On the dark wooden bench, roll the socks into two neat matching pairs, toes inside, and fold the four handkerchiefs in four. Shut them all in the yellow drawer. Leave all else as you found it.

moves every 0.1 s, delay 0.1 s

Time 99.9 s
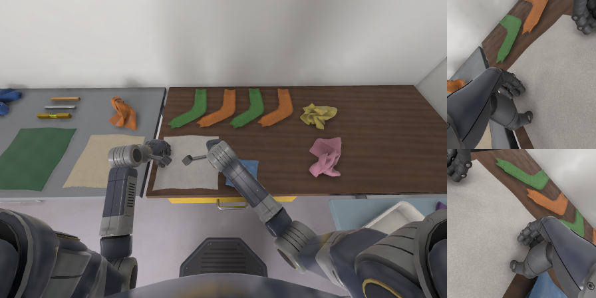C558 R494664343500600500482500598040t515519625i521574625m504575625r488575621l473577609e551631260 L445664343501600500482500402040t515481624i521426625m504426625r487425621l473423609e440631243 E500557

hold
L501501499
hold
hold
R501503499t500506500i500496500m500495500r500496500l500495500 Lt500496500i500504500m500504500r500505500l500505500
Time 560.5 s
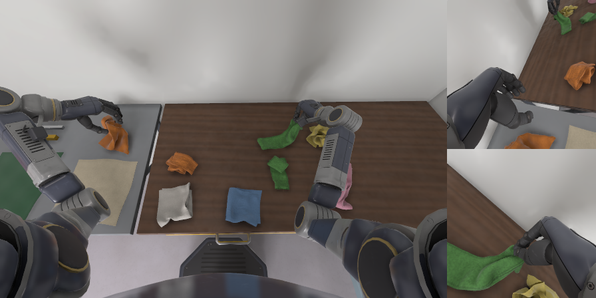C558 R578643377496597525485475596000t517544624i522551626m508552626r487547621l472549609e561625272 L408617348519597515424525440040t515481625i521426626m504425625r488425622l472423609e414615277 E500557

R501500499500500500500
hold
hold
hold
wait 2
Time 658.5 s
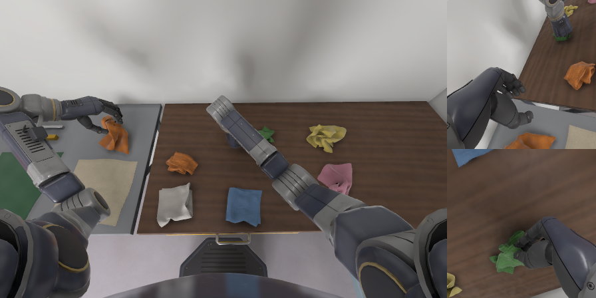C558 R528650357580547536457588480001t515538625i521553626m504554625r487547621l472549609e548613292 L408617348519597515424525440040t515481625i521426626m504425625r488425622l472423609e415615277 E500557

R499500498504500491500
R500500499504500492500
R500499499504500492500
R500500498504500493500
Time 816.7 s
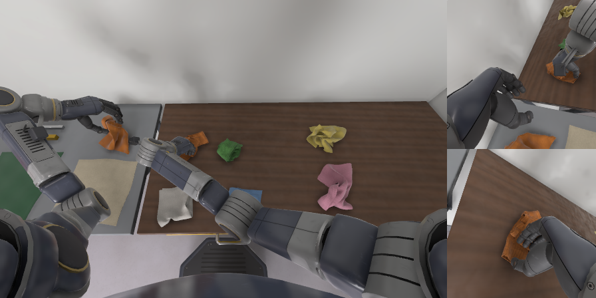C558 R458662345501600500541500591029t515524625i521569625m504569625r488569622l473571610e511610273 L409617348519597515424525440040t515481625i521426626m504425625r488425622l472423609e415615277 E500557

hold
hold
Ri500500501m501501501
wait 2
R501501499i500501500m500501500
R501502499
R501502499
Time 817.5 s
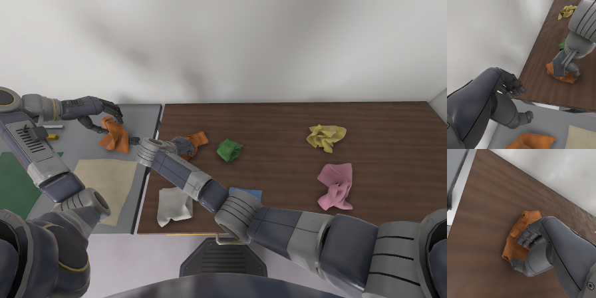C557 R458663345501600500541500591029t515524625i521569625m504569625r488569622l473571610e511610274 L409617348519597515424525440040t515481625i521426626m504425625r488425622l472423609e415615277 E500557

hold
R501502499
Ri500502500m500502500
R501503499
Rm499502500
hold
hold
hold
Rm500501501
hold
hold
Ri501503501m501501501
hold
hold
R502503499
Ri500502501
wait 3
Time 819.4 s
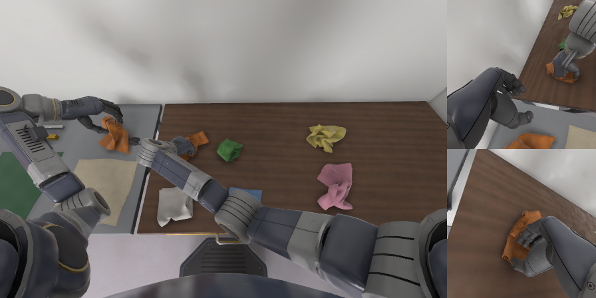C557 R458663346501600501541499591030t515524625i521569626m504569625r488569622l473571610e511610274 L409617348519597515424525440040t515481625i521426626m504425625r488425622l472423609e415615278 E500557

Rt500506500i500494500m500495500r500495500l500496500
hold
Rt500506500i500493500m500495500r500495500l500495500
Rt500505500i500493500m500495500r500495500l500494499
Rt500505500i500493499m500495500r500495500l500494499
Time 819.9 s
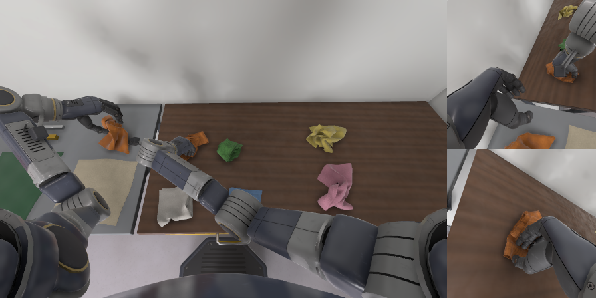C557 R458663346501600501541499591016t515531625i521562626m504563625r488563622l473565609e511610274 L409617348519597515424525440040t515481625i521426626m504425625r488425622l472423609e415615277 E500557

Rt500505500i500492499m500495500r500495500l500495500
R501503498t500505500i500493500m500495500r500495500l500496500
Rt500505500i500494500m500495500r500495500l500496500
Rt500506500i500493499m500495500r500495500l500495500
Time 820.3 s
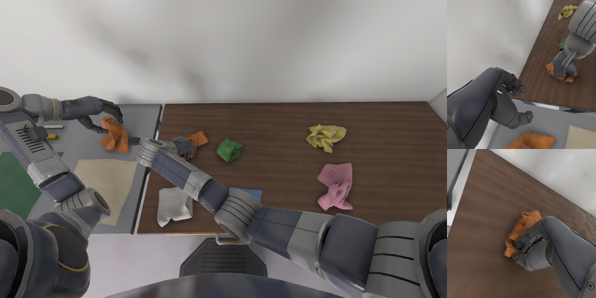C557 R458663346500600500541499591004t515537625i521554626m504556625r488557622l473559609e511610274 L409616348519597515424525440040t515481625i521426626m504425625r488425622l472423609e415615277 E500557

Rt500506500i500492498m500495500r500495500l500495500
Rt500508499m500495500r500495500l500495500
Rt500503499i499497499m500495500r500495500l500495500
Rm500494500r500495500l500495500
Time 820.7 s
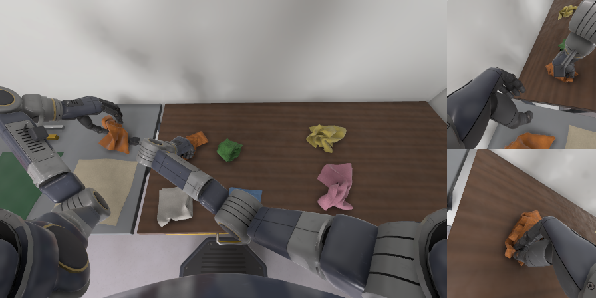C557 R457663346500600500541500591000t515538626i522552626m504551626r487550622l472553609e510610274 L409617348520597515424525440040t515481625i521426626m504425625r488425622l472423609e415615277 E500557

R502503498t501516494i498490496m500497497
Rt504532486i498483492m500494495
Rt506544476i497476488m501490493
R502503498t506544476
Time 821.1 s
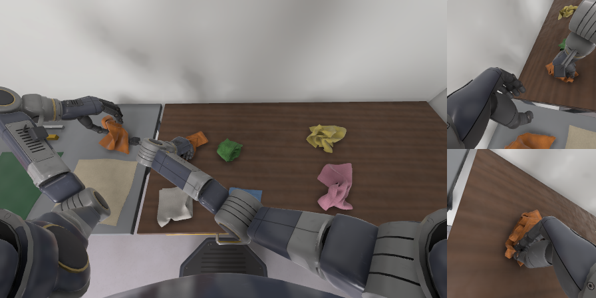C557 R458663345500600500541500591000t515540625i521551626m505550625r487547622l472549609e511610274 L409617348520597515424525440040t515481625i521426626m504425625r488425622l472423609e415615277 E500557

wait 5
Rm497489494
hold
hold
hold
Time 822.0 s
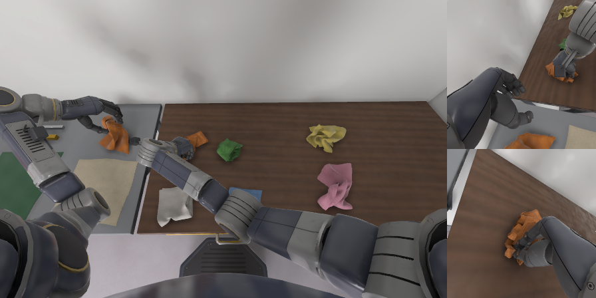C557 R457663346500600500541500591000t515540625i522551626m508551625r487547622l472549609e511610274 L409616348519597515424525440040t515481625i521426626m504425625r488425622l472423609e415615278 E500557

hold
hold
hold
hold
hold
hold
hold
R501504499
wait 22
R502501499
R502499499
R502496499
R502494499501500500500
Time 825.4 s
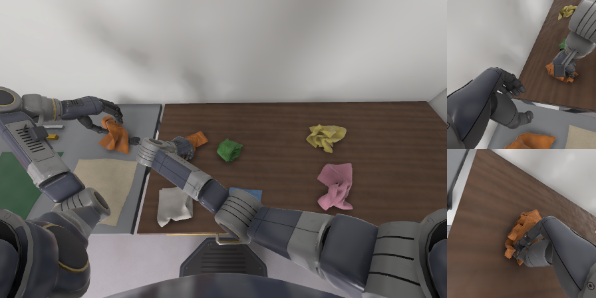C557 R458662346501600500541500591000t515540625i522551626m508551625r487547622l472549609e511610274 L408617348520597515424525440040t515481625i521426626m504425625r488425622l472423609e415615277 E500557

R501492499
R501492499501500500500
R501491499501500500500
R501491499
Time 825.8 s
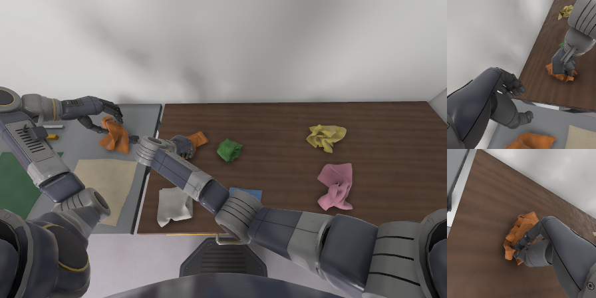C557 R458659346501600501541499591000t515540625i522551626m508551625r487547622l472549609e511611273 L409616348519597515424525440040t515481625i521426626m504425625r488425622l472423609e415615277 E500557

R501491500501500500500
R502490500
R502489500501500499500
R502488501
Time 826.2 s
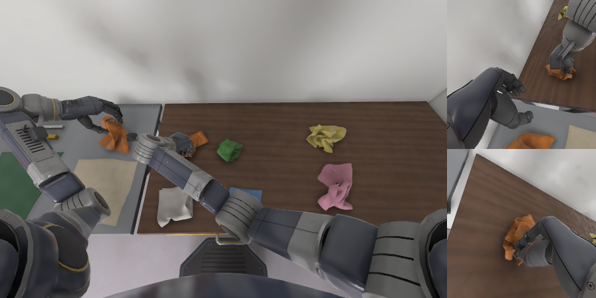C558 R458655346501600502541497591000t515540625i522551626m508551625r487547622l472549609e511611273 L409617348520597515424525440040t515481625i521426626m504425625r488425622l472423609e415615277 E500557

R502487501501500500500
R502488501502500500500
R503488501
R503486502502500499500
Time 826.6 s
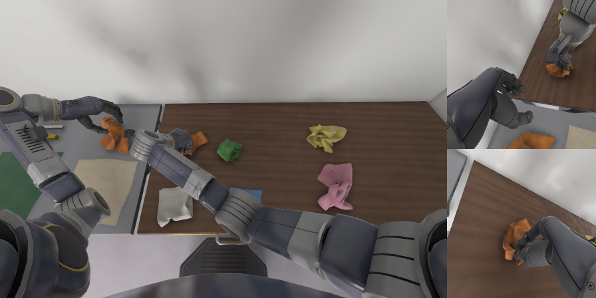C558 R459650347502600504541495591000t515540625i522551626m508551625r487547622l472549609e511610274 L409617348520597515424525440040t515481625i521426626m504425625r488425622l472423609e415615277 E500557

R504486503
R504486504502500499500
R505486505502501499500
R506486506502501499500
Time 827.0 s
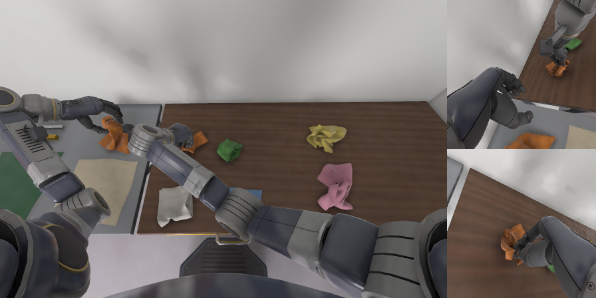C558 R460644349503600507541492591000t515540625i522551626m508551625r487547622l472549609e511609275 L409617348520597515424525440040t515481625i521426626m504425625r488425622l472423609e415615277 E500557

R506486506502500499500
R507486506502499499500
R507485507503500499500
R507485507
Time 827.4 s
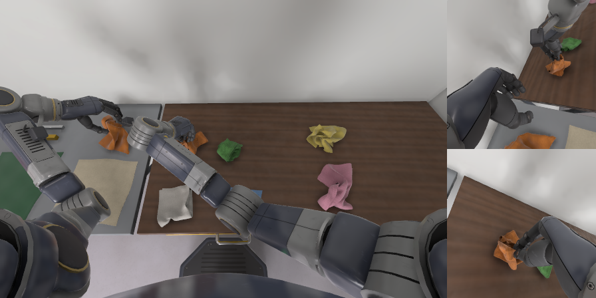C558 R463638352505599510541488590000t515540625i522551626m508551625r487547622l472549609e511609276 L409617348520597515424525440040t515481625i521426626m504425625r488425622l472423609e415615277 E500557

R506486507502500499500
R506486506503500499500
R505485505
R505486504502500499500
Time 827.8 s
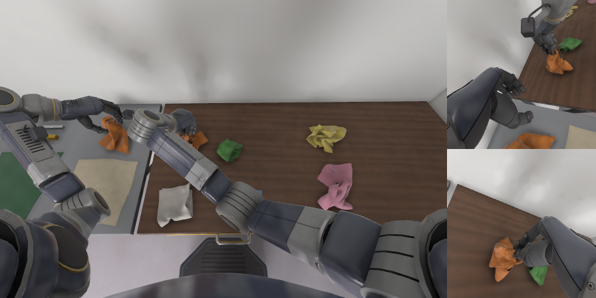C558 R465632356506599513541485590000t515540625i522551626m508551625r487547622l472549609e511608278 L409617348520597515424525440040t515481625i521426626m504425625r488425622l472423609e415615277 E500557

R506487504502500499500
R505487504502500499500
R504487503502500500500
R504488503502500500500
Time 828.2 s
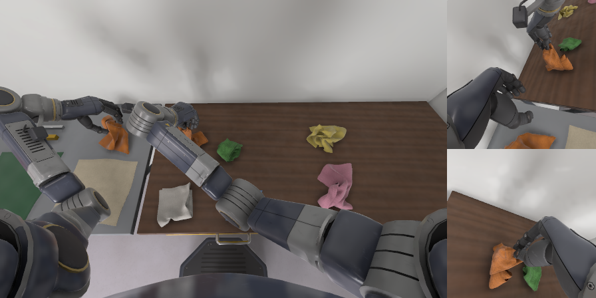C558 R467626358507598516541482590000t515540625i522551626m508551625r487547622l472549609e511607279 L409617348520597515424525440040t515481625i521426626m504425625r488425622l472423609e415615277 E500557

R504488503502500499500
R504488502502500499500
R504490502
R504491502501500499500
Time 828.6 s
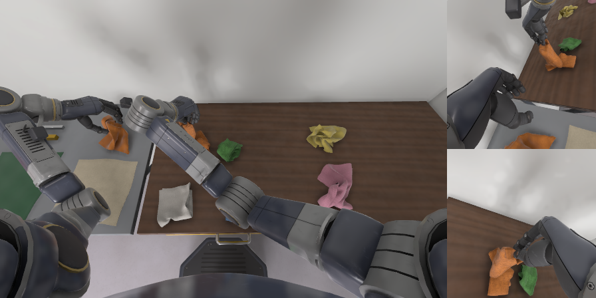C558 R468622360508598519541480589000t515540625i522551626m508551625r487547622l472549609e511606280 L409617348520597515424525440040t515481625i521426626m504425625r488425622l472423609e415615277 E500557

R503491502502500499500
R503492501
R503492501501500500500
R503492501501500500500
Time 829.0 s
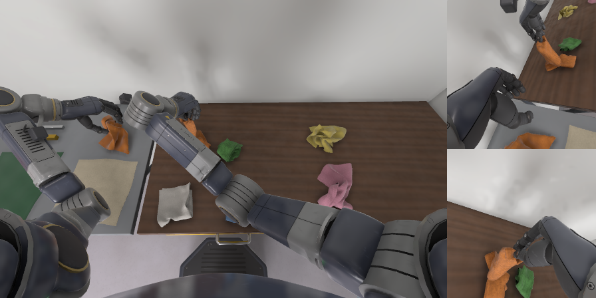C558 R469618361509597520540478589000t515540625i522551626m508551625r487547622l472549609e511605281 L409617348520597515424525440040t515481625i521426626m504425625r488425622l472423609e415615277 E500557

R502493501
R502494500501500500500
R502494500
R503495500501500499500
